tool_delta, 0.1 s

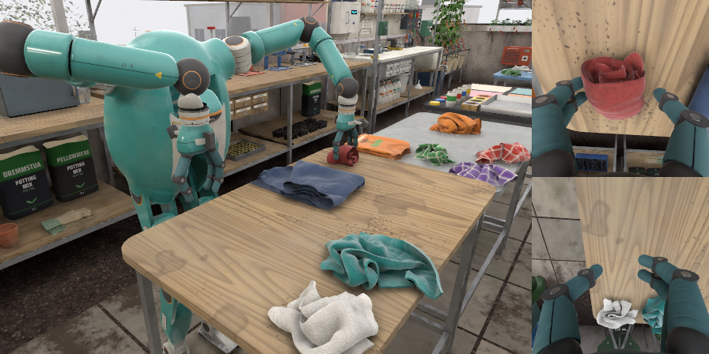R -143 342 734, 0 100 0, 57 0 82, 49, tips 0 -34 145, 12 33 147, -12 33 146. L 285 471 1332, 1 100 1, -65 2 -76, 95, tips 0 57 145, 12 -55 146, -12 -55 146. Base. Camera 1317, 0 39 92, 100 1 0

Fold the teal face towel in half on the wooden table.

R500500500500500500501t500500500i500500500m500499500 L500500481499500500501t500500500i500500500m500500500
